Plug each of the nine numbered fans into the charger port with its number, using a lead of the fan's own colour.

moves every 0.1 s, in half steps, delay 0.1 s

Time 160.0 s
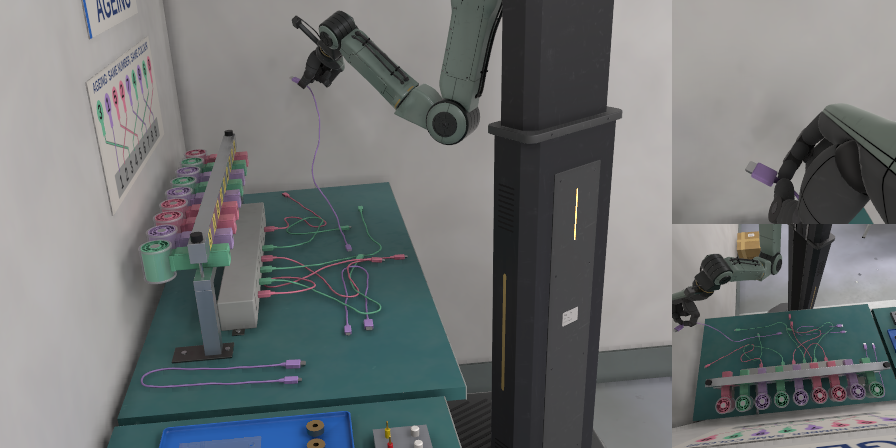C522 R471593732441576527539498592000t522545629i525563631m508554577r486551568e558601652

hold
hold
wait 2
R504518498
R507540497
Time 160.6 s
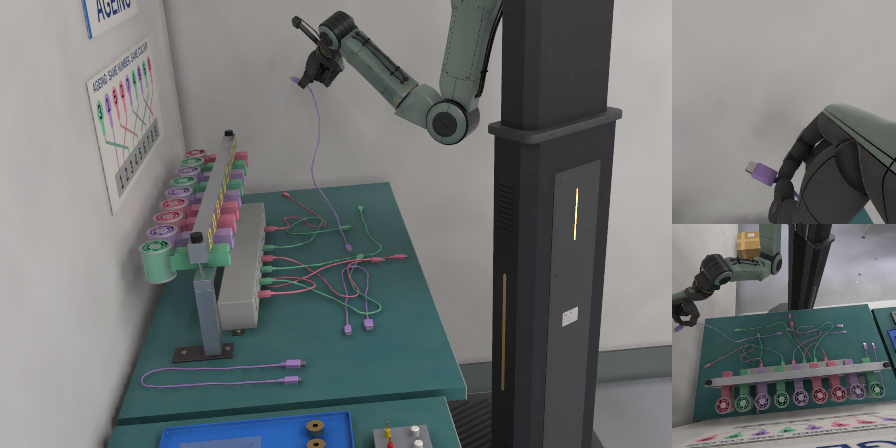C522 R471593732441576527540498592000t522545629i525563631m508554577r486551568e558601652

R510558493
R514572492
R515584489
R515592483500498500500
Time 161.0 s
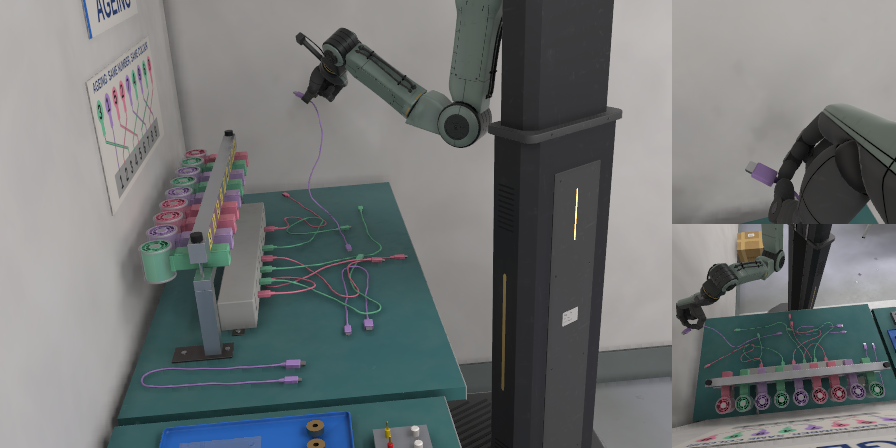C522 R473605731441576527540498592000t522545629i525563631m508554577r486551568e565603648

R509594475498494496500
R504590468497490493500t501506497i501494497
R495584457495484489500t501507497i501494496m500500499
R487578445494480485500t501508496i501493495r500501500
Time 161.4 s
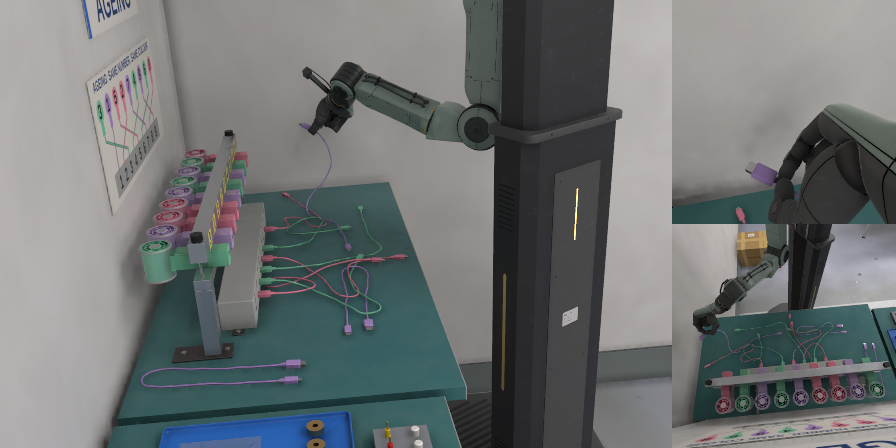C522 R475626725442578523536498593000t522545629i525563631m508554577r486551568e575603643

R483570438493478483500t501507497i501494496
R478566433492474482500t501507496i501493495
R475564430494472481500t501508496i502492495
R475562430494474481500t501509495i502491494
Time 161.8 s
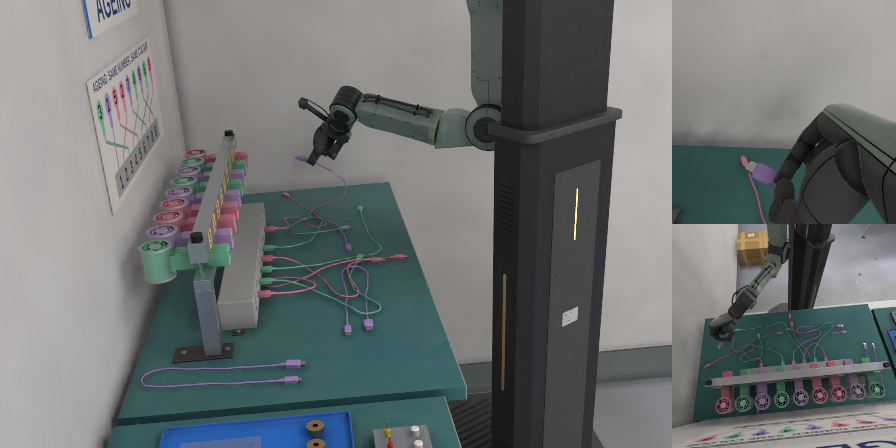C522 R472642712450586511519499598000t522546629i525563631m508554576r486552568e578603642

R473560431496474480500t501510495
R471558432496474480500
R470556439497476482500
R469552448498480486500
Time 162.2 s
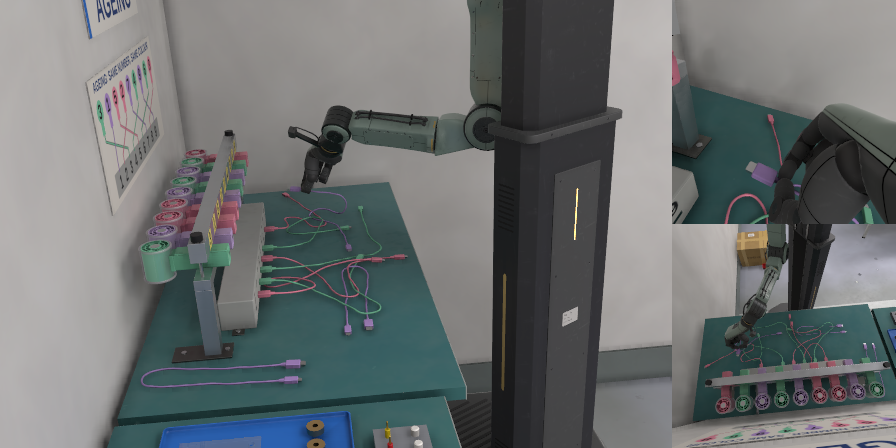C522 R467656696463593500500500600000t522546629i525563631m508554576r486552568e575603643

R468546461498488490500
R466538475498494496500
R469528489
R474520496
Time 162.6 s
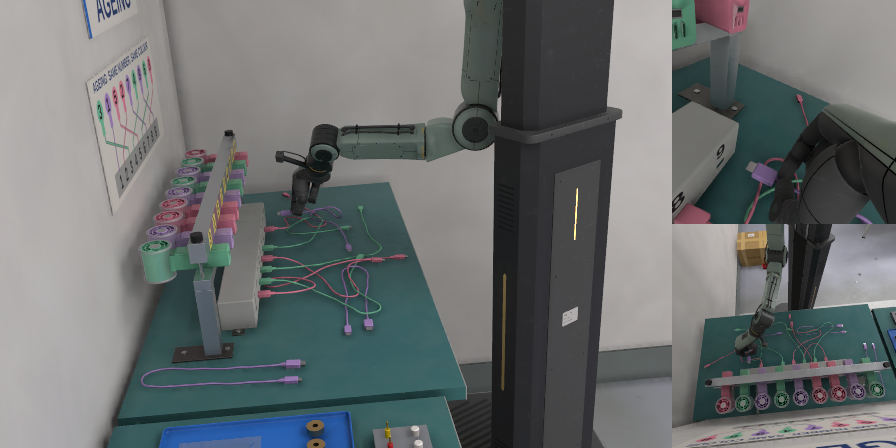C522 R460667687470595496490501599000t522546629i525563631m508554576r486552568e568603645

R487510499
R496502500500500500500t501507497i501493496r500500499
Rt501506497i501494496
Rt501505498i501495497
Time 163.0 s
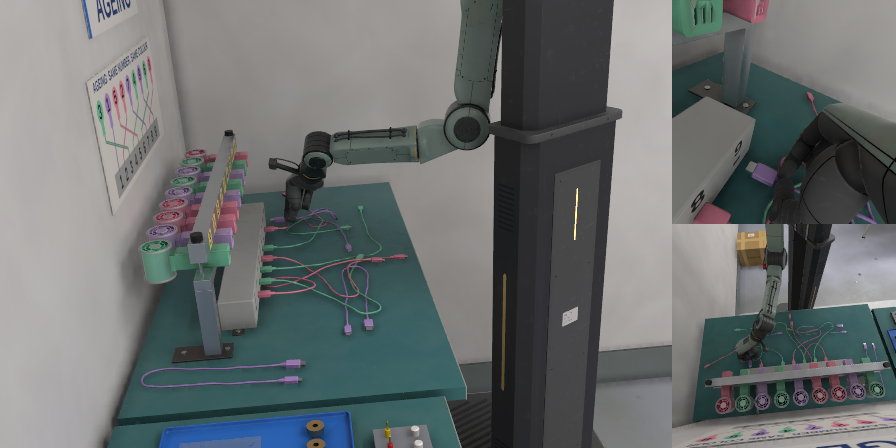C522 R456670686470595496490501599000t522546629i525563631m508554576r486552568e565603645

Rr500500501
R491500499497500499500m500500501
R480498500496500500500r500499501
R480498500
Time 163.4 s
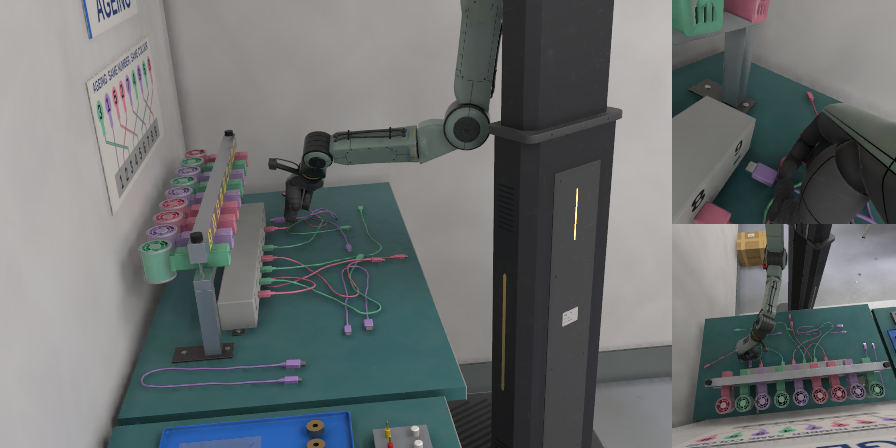C522 R456670686471595496489501599000t522546629i525563631m508554576r486552568e564603645

R487500499498500501500
R491500499
R491500499
R484498498
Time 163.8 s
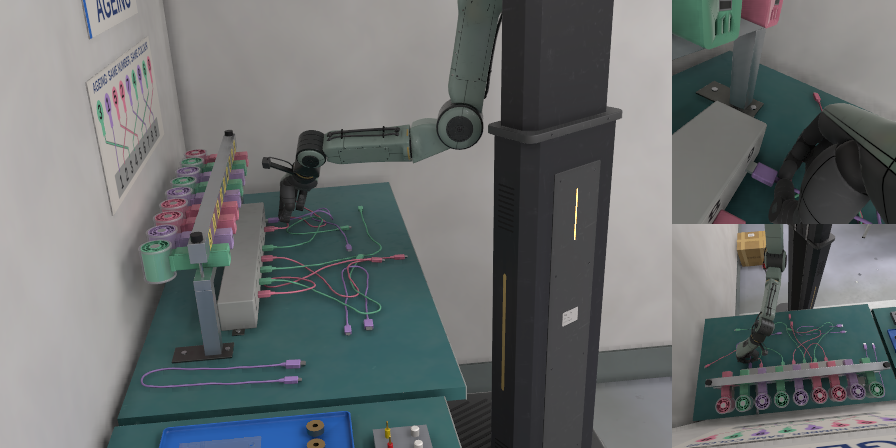C522 R452670686470595494490503599000t522546629i525563631m508554577r487551568e561602646

R480498498t501506497i501494497
R479498496i502493496
R478498494t502507496m500500499r500501499
R478498494t503508496i502491495
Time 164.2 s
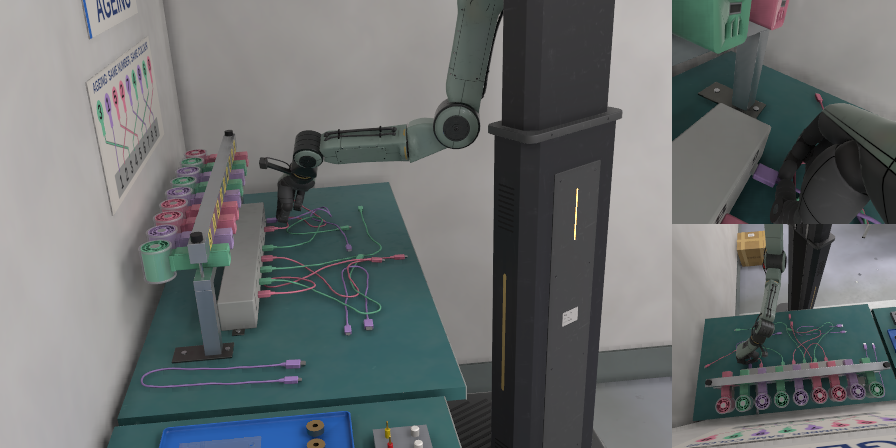C522 R451670686471595494490503599000t521546629i525564631m508554577r487551568e559602646

R485500495t502509495i501490494
R492498497
R500498500
R503500501
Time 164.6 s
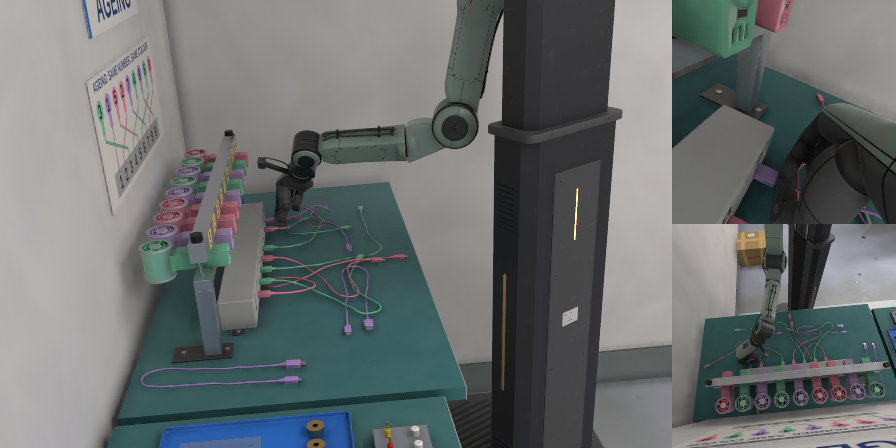C522 R450670685470595494490503599000t521546629i525564631m509554576r486552567e558602646

R505500502
Rt502507497i502493496
Rt501506497
Rt501507497
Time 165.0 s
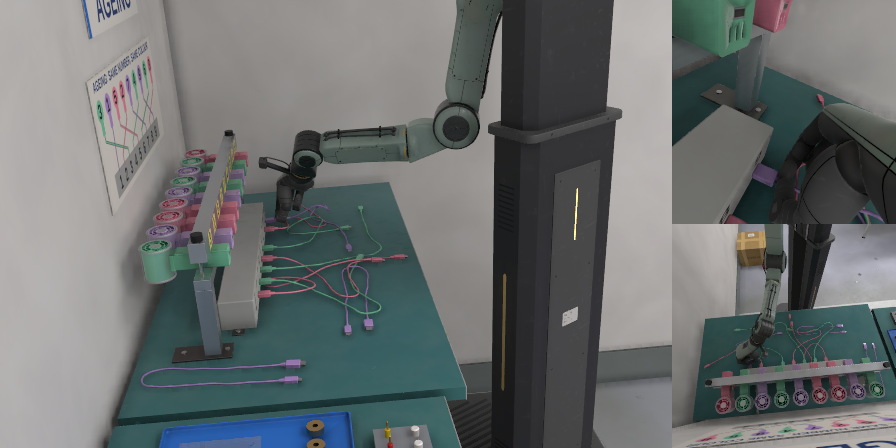C522 R450670685470595494489503599000t522546629i525563631m509554576r486552567e559602646

Rt501508496i501492495
hold
Rt500505497i500495496m500499503r500499503
Rt500499499i499503498m500499507r500497508
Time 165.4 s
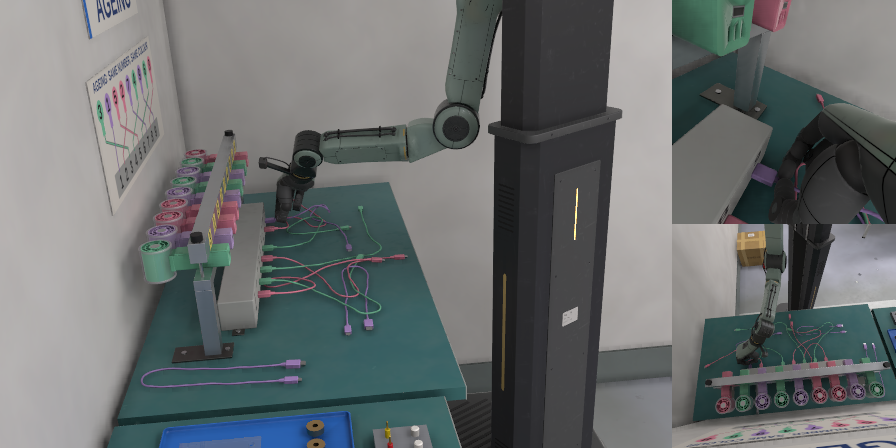C522 R451670686470595494490503599000t522546629i526563631m509554576r486552567e559602646

Rt500495500i498509499m500497510r500498507
Rt500494500i499510500m499498509r500497509
Ri499507501m499500503r500499506
Rm500500503
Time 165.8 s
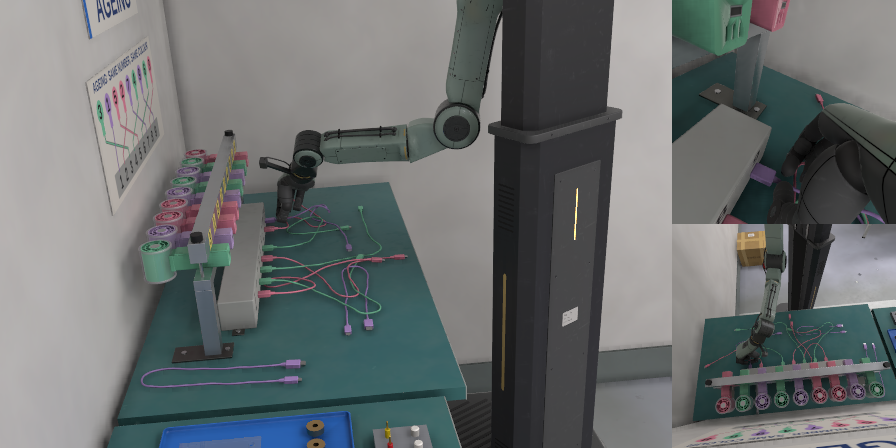C522 R451670686470595494490503599001t522541629i524572630m508551586r487548577e559602646

Rm500501502
R500498500
R502492499m500501502
R508482499
R517472493500498500500
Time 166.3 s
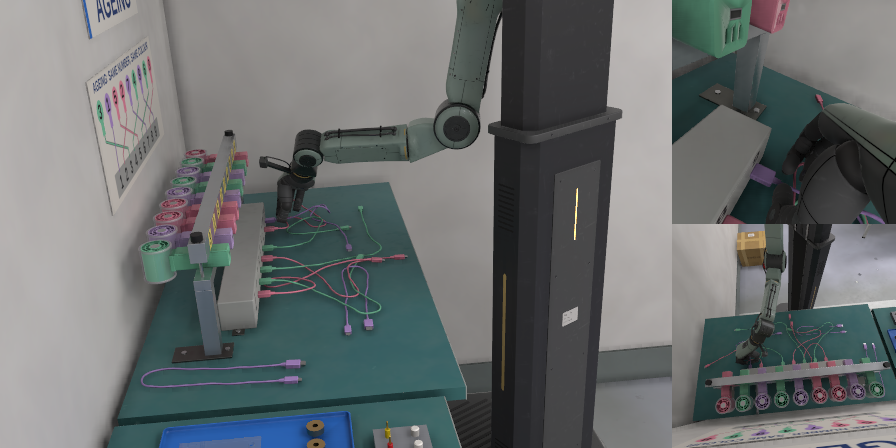C522 R451669686470595494490503599004t522540629i524573631m508552588r487548580e559602646

R523468484500496500500
R530474459500488500500
R534484436500476500500
R537492417500468500500
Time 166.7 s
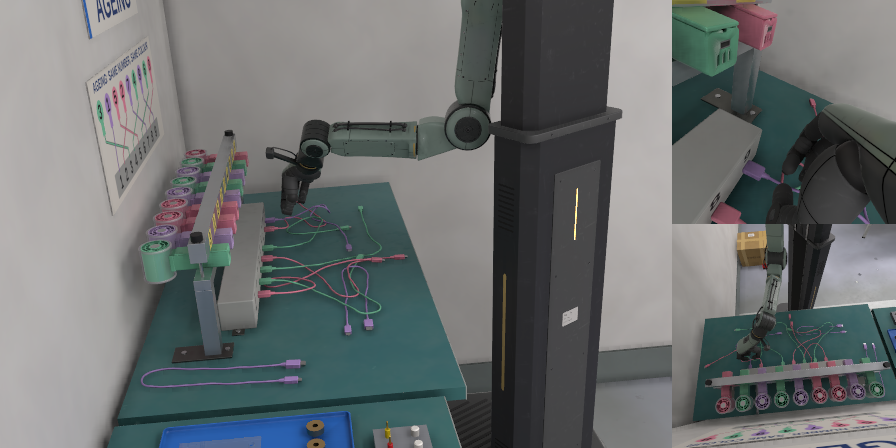C522 R456663681470595493485503599004t522540629i524573631m508552589r487548580e567603645

R538494406500464500500
R539496401500462500500
R539498401500462500500
R539500401498462501500
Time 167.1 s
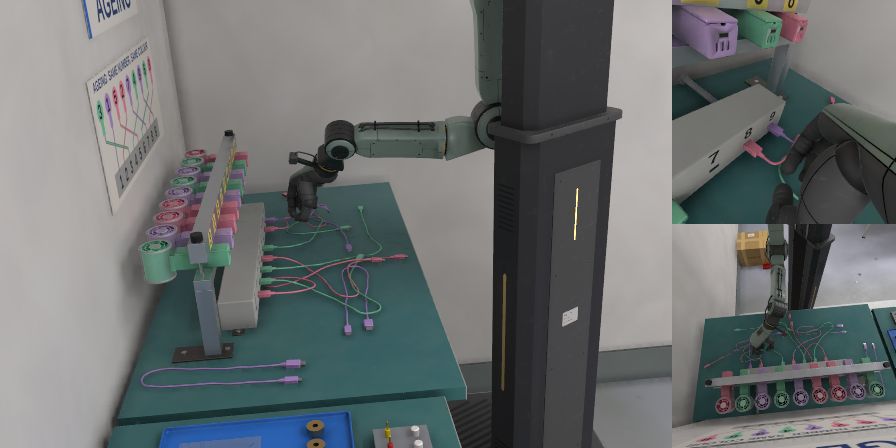C522 R465661661473595487461502592004t522540629i524573631m508552589r487548580e582603644

R538502399498462501500
R538502399498462501500
R538502399497460499500
R536500400497462499500
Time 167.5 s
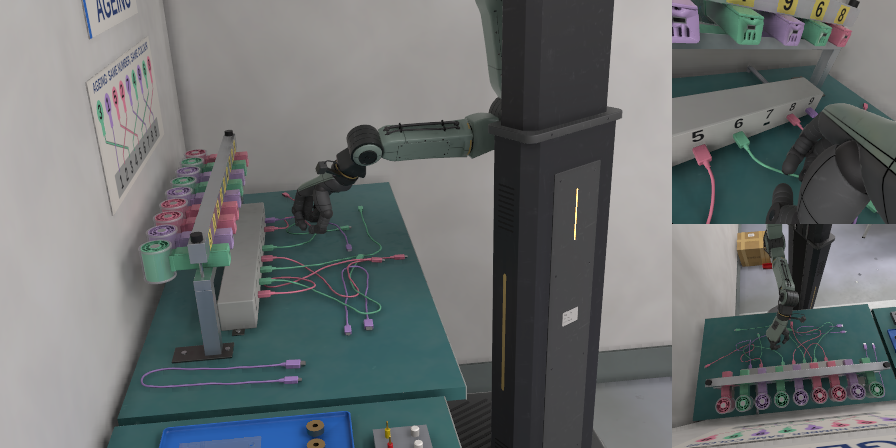C522 R473661639477596481437501578004t522540629i524573631m508552589r487548580e593601648

R536500400498462501500
R538502399498462501500
R538502399497462499500
R538502399497462499500
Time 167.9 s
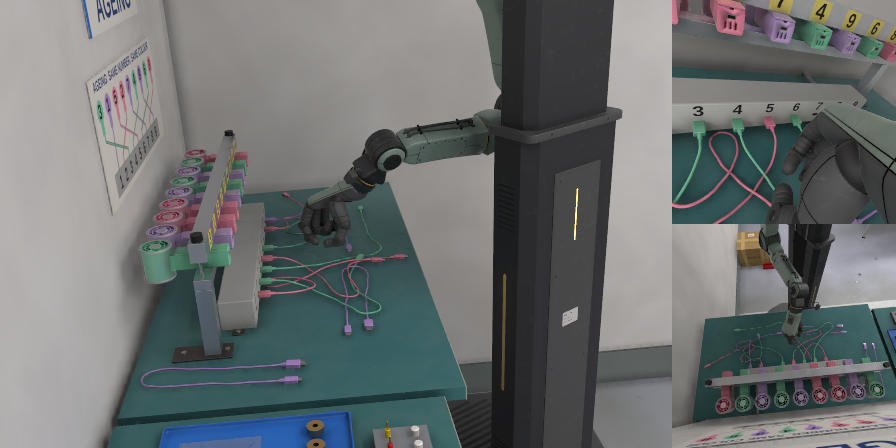C522 R482661618483596476418500557004t522540629i524573631m508552589r487548580e596600654

R538502399497462499500
R537502398497462499500
R535502398497462499500
R537504398497464499500
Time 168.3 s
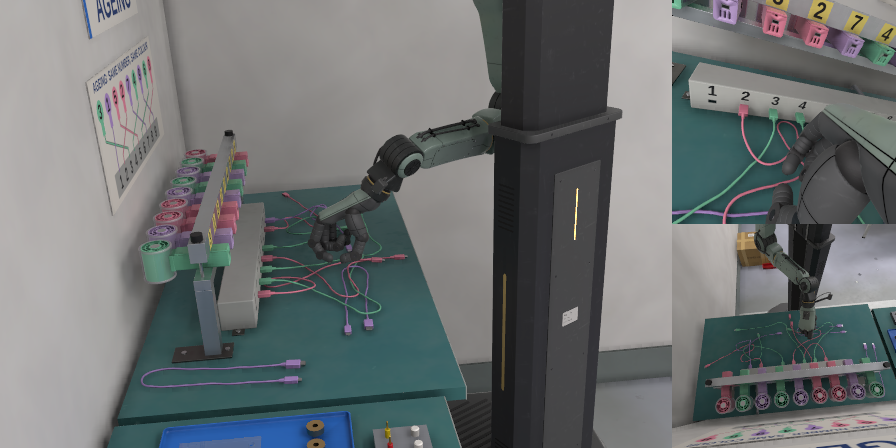C522 R491661596491596472405500532004t522540629i524573631m508552589r487548580e593600659

R535504398497464499500
R534504405497466499500
R532508415497470499500
R527514426497478499500
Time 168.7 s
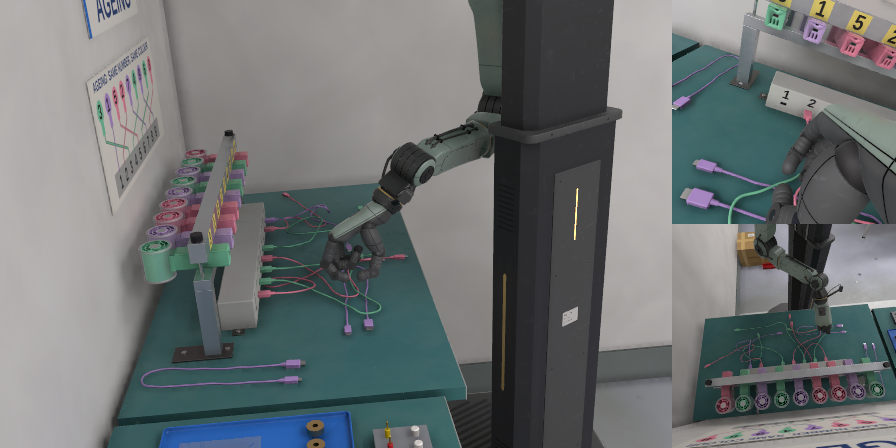C522 R499662574498596471400500507004t522540629i524573631m508552589r487548580e587601658

R523520441497486499500
R513526464497492499500
R505530485
R502518495
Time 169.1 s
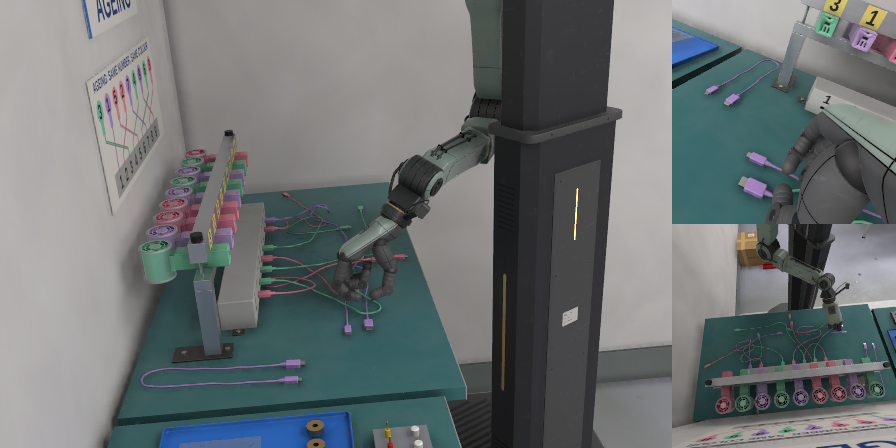C522 R504666562501595470400500495004t522540629i524573631m508552589r487548580e582602655

R502506499
hold
hold
R497516499
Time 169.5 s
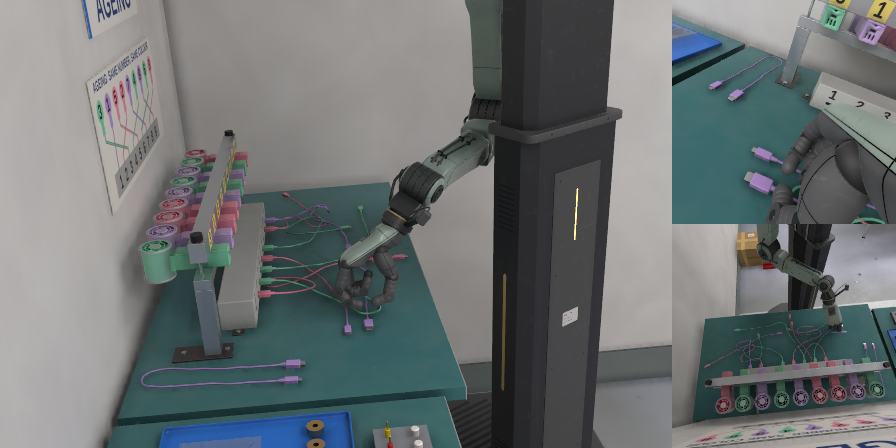C522 R504668561502595469400500495004t522540629i524573631m508552589r487548580e581602655

R497532497501500502500
R497532499
R499522498
R500516500
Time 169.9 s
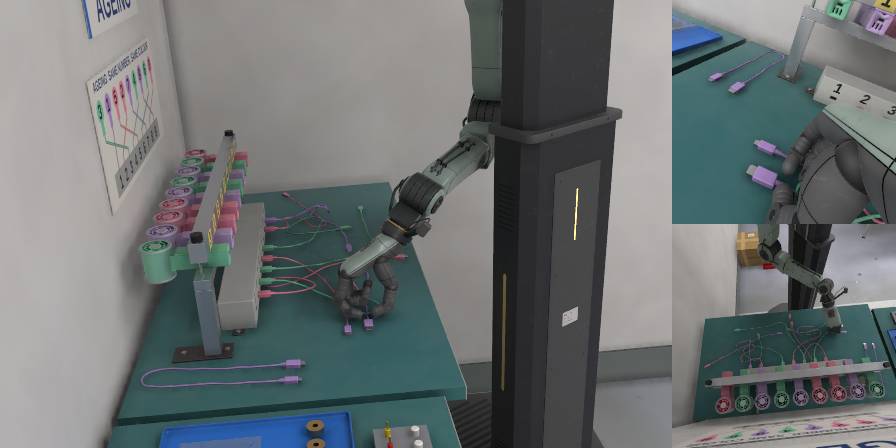C522 R504674561501595470400500495004t522540629i524573631m508552589r487548580e581602654

R500510500
hold
hold
Rt500502501i500496500
Rt500504501i501495500
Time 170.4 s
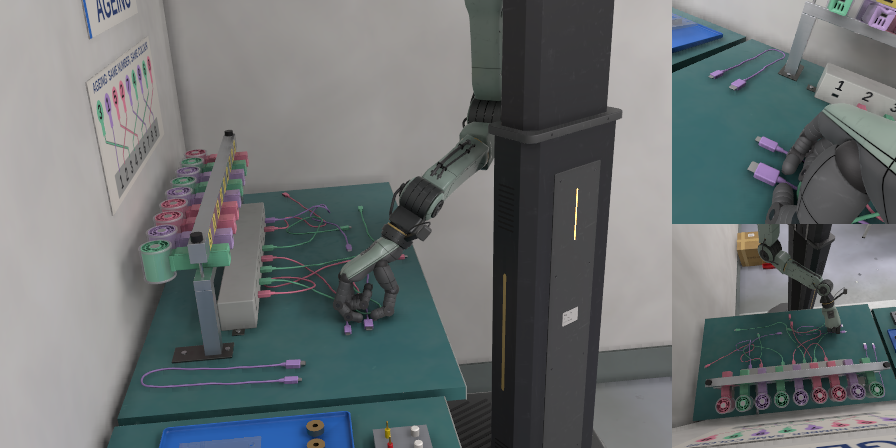C522 R504675561501595469400499495004t522540628i524573631m508552589r487548580e580602653

Ri501495500
Rt500503500i501495500
Rt499503500i500495500
Ri500495500
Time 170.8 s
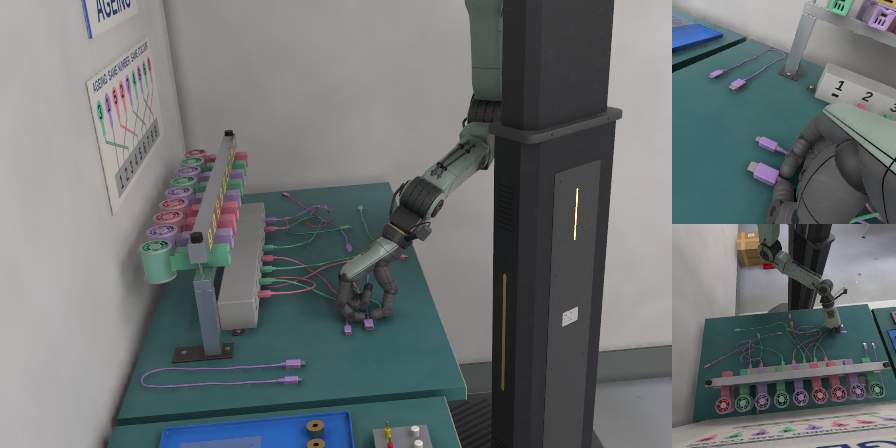C522 R504675561501595469400499495000t523543628i525568631m508552589r487548580e580602653

Rt499503501i500496500
Rt500499500i500499499
R501506502t501503499i501496498m500500498r500500498
Rm500500497r500500497
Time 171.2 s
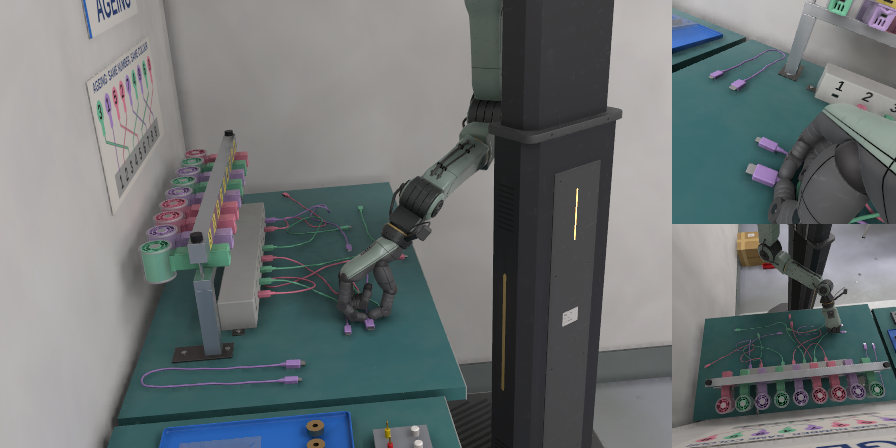C522 R504675561501595469400499495000t522545629i525564631m508552589r487548580e580602653

R501500502t500503499m500500496r500500496
R500494500i501496498m500500496
R500488500t500504499m500500496r500501497
R500482500t500505498i500495497m500500496r500500497
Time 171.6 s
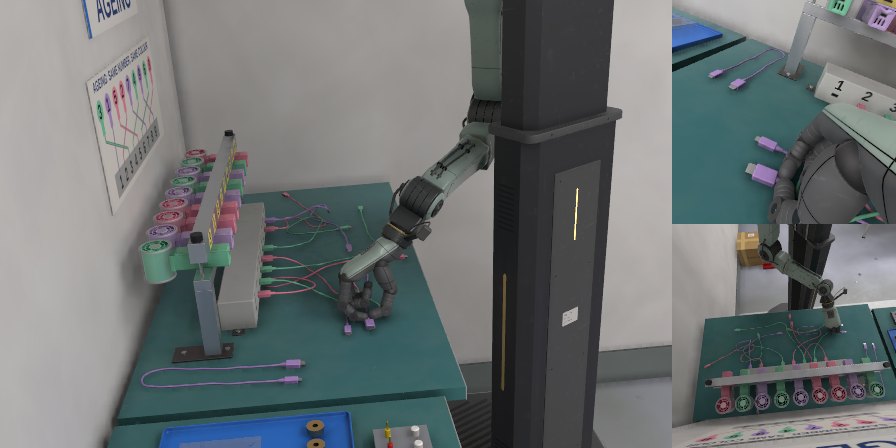C522 R504675561501595470400500495000t523545628i525563631m508552585r487549576e580602653

R500480500t500503499i500496498m500500496r500500497
R500480500m500500497r500501497
R500484500m500501497r500501497
Rr500501498
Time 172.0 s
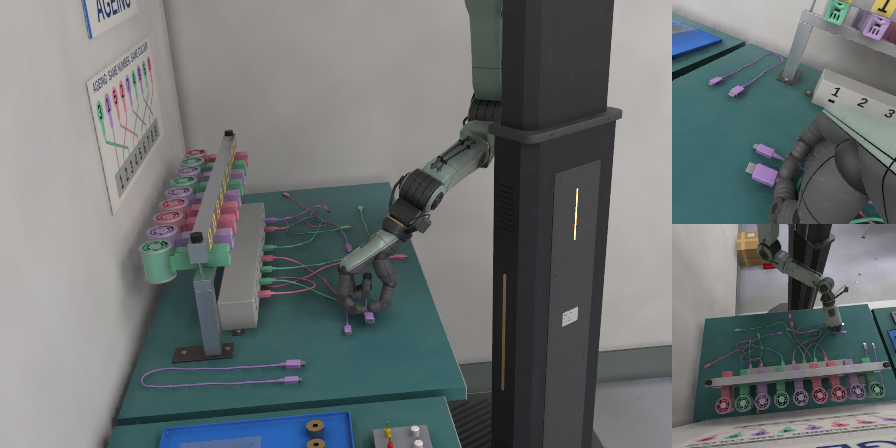C522 R504671561501595470400499495000t522545628i525563631m508552580r487549572e581602654

hold
hold
R520494500503496492500
R539486501505490487500
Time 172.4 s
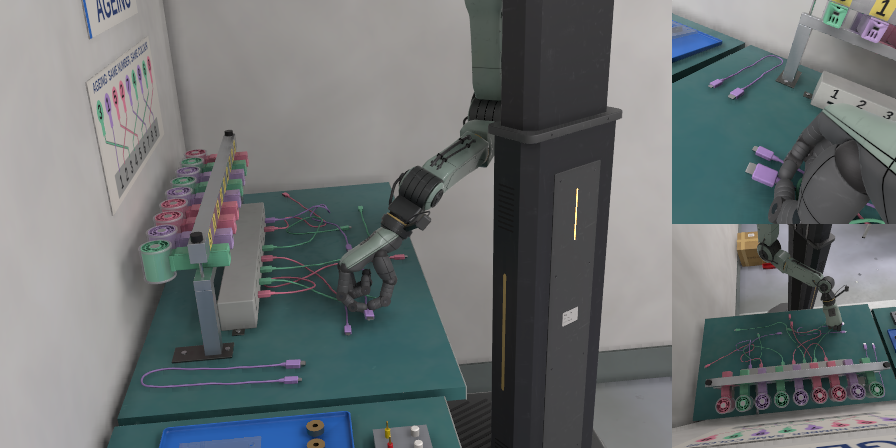C522 R504670561502595470400500494000t522545628i525563631m508553579r487550570e581602654

R555472501506488484500t501504498
R561456500506490482500
R554430503498500486500m500500501r500500501
R538412508490512491500m500500502
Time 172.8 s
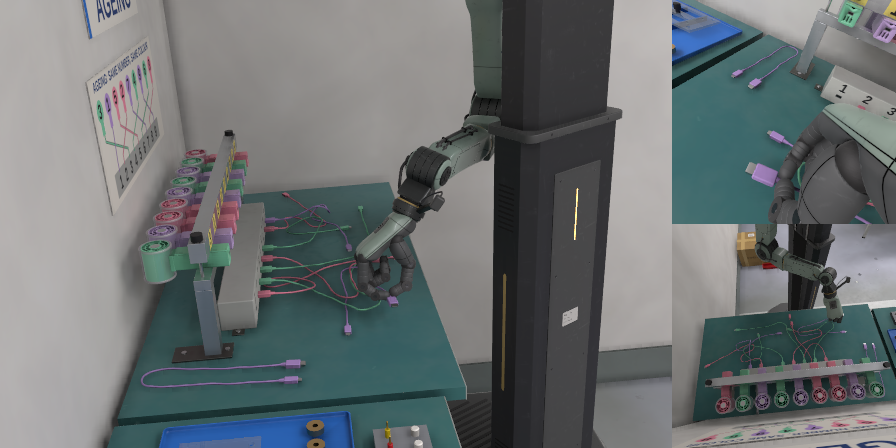C522 R516662561514595474401512488000t522545628i525563631m508553579r487550570e582602657

R511410515488532497500m500499503r500500502
R483420522487548499500
R461446525492558501500m500500502r500500502
R445476525498562501500
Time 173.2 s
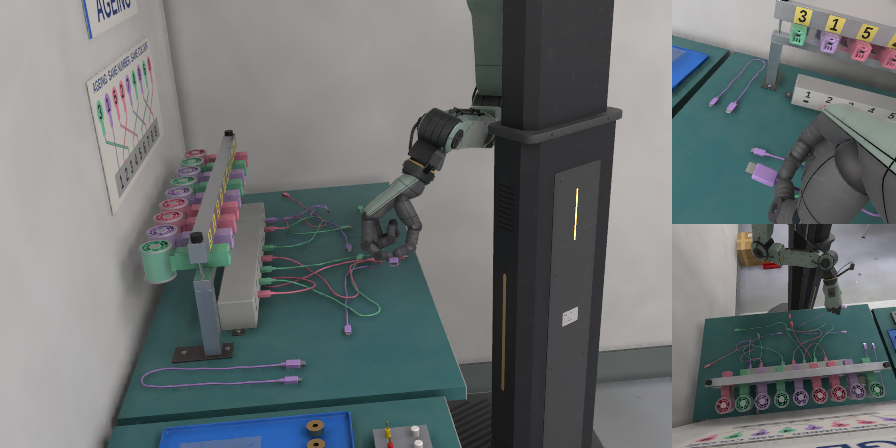C522 R517644565507592462402513514000t522545628i525563631m508552581r486550572e584601662

R436498523502564499500
R431510521506566498500
R431520516507566497500
R431528512507564497500
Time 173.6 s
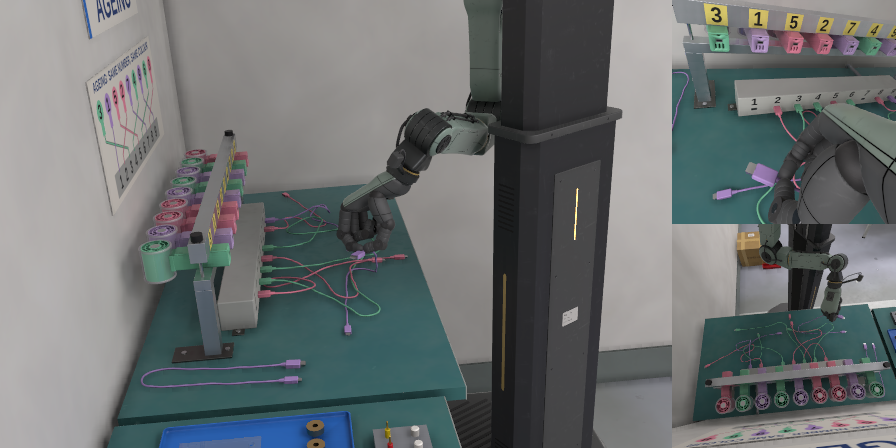C522 R502644570490593464420514558000t522545628i525563631m508553582r486550573e578603651

R431534505508564494500
R430540504508564492500
R433540500508560492500
R438540498506554493500
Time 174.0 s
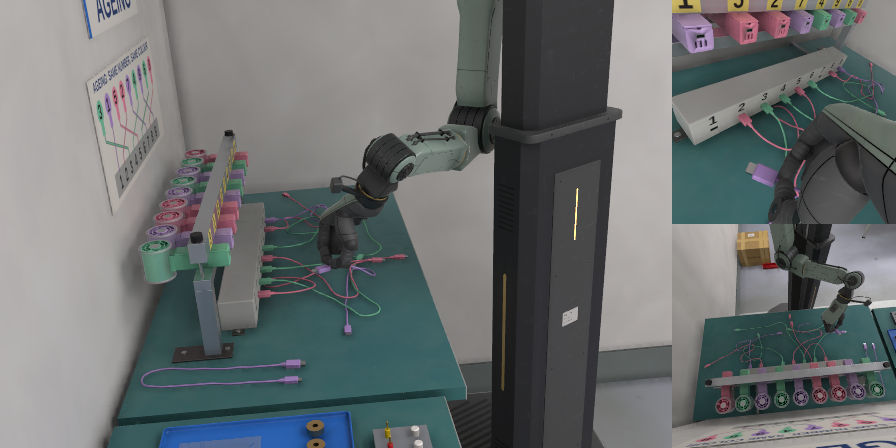C522 R487652572480595476456514589000t522545628i525563631m508553582r486550573e566602633

R444540495504546494500
R448540496503540492500
R450538495501536493500
R453538496500526496500
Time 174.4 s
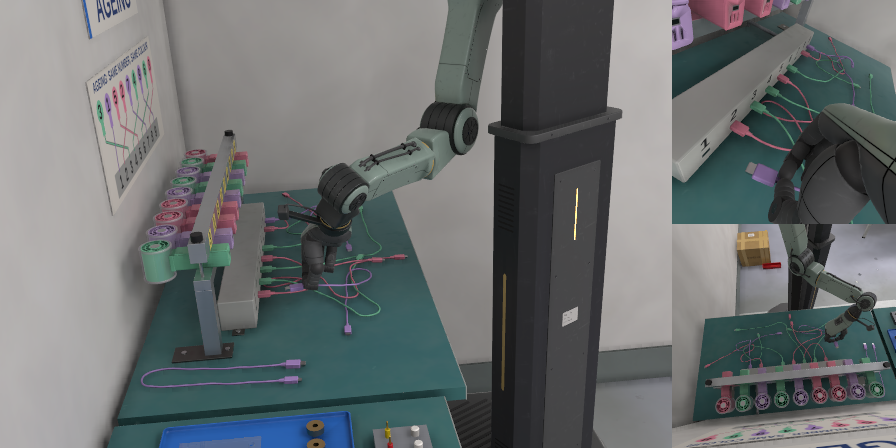C522 R475661571479597485490513599000t522545628i525563631m508553582r486550573e551597616

R455536497501516497500
R464530498
R475522497500498500500
R489510500
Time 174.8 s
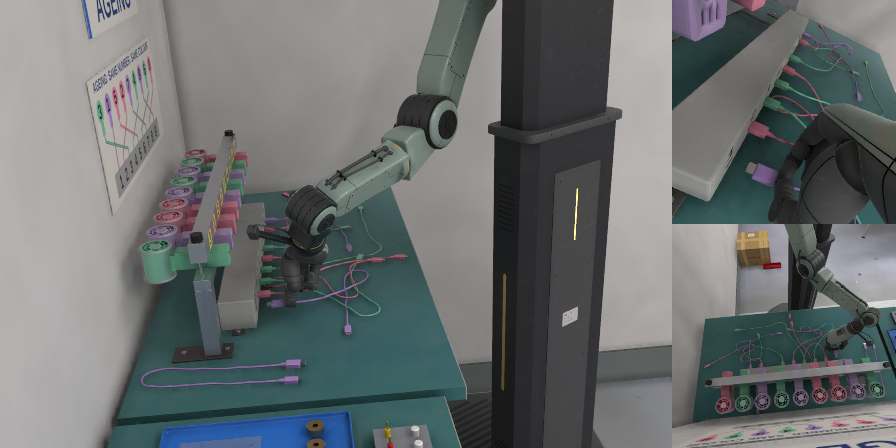C522 R466669570480597488500512599000t522545628i525563631m508553582r486550573e540590607

hold
hold
hold
R493502499500500506500m500500498r500500498
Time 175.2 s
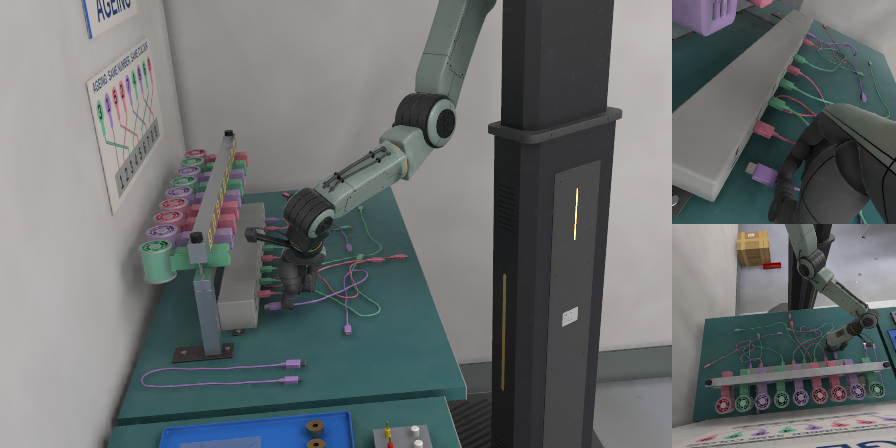C522 R465670570479597488499512599000t522545628i525563631m508553582r486550573e538589606

R486502497499500509500m500500497
R488500497r500501497
R491500499499500503500m500500498
R492500501
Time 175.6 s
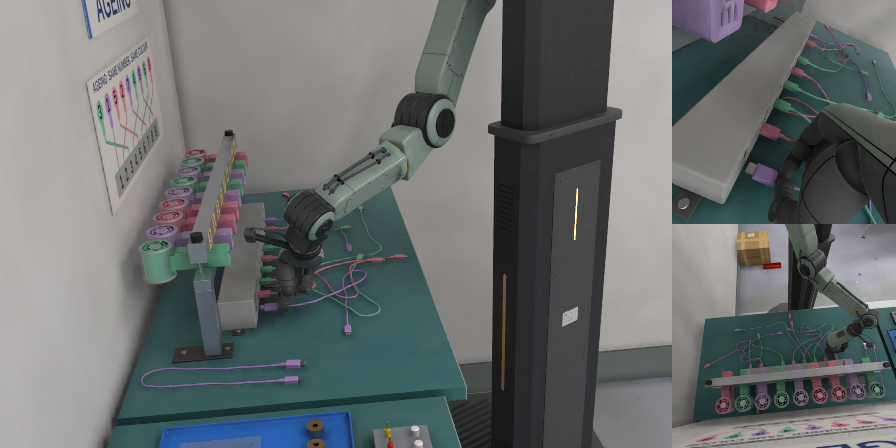C522 R462670569476596488499512599000t522545628i525563631m508553580r486551571e538589606

R490500502
R488500498
R488500498
R485498495
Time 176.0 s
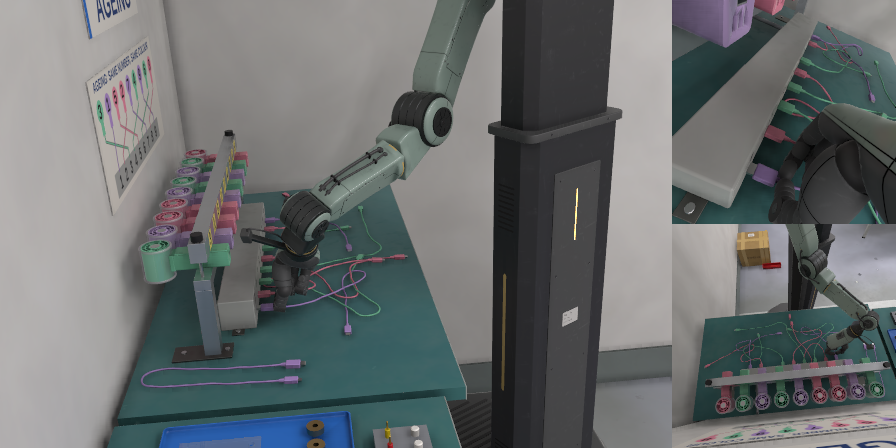C522 R460670570475596488499512599000t522545628i525563631m508553579r486551570e537588605

R481498495
R478498494i501495497
R478498494t501505498i501494497
hold
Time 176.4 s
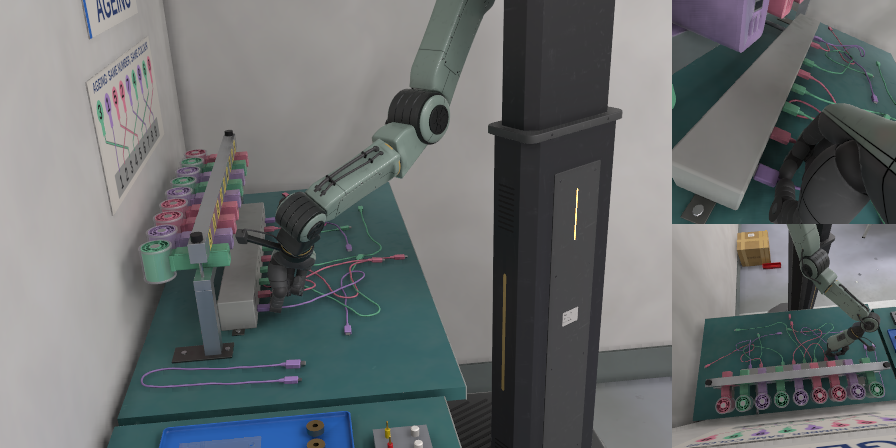C522 R458670569475596488499512599000t522546628i525564631m508553579r486551570e535586604

Rt501506498i501493497
R492496497t501506497i501492496
R500498500t502507497
R503500501t502508496i502491495m500501499r500500499
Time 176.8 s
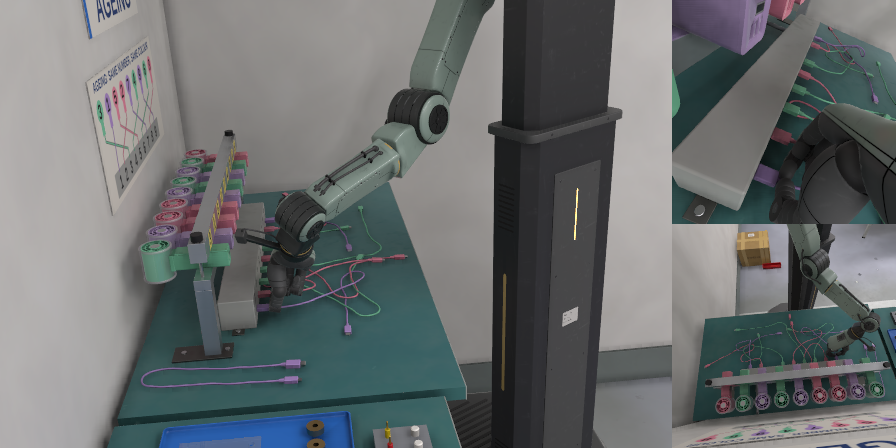C522 R458670569475596488499512599000t522546628i525564631m508553579r486551570e534586604

R504500500
Rt501509496i502490495m500501498r500500498
Rt500506497i501493496m500500498r500501498
Rt500507496i501492495
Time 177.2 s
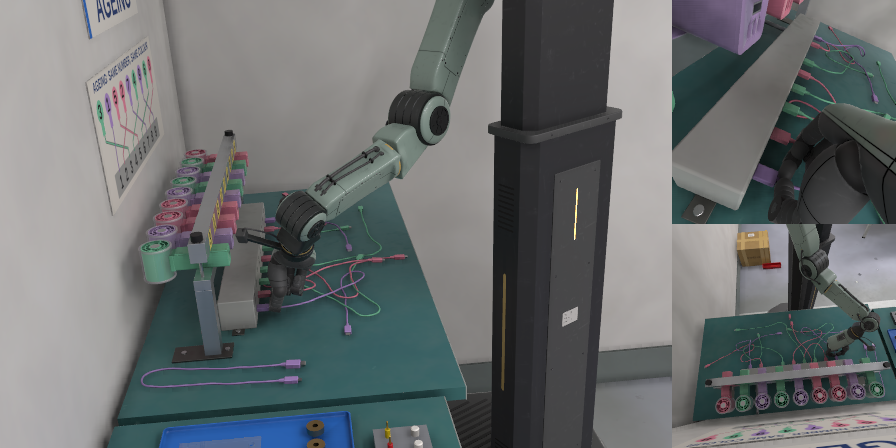C522 R459670569475596487499513599000t523546629i525563632m508554577r486551569e535587604

R503500501t501509496i502491495
hold
Rt501504497i501497496m500499503r500499503
Rt500495499i499507498m500500507r500497507
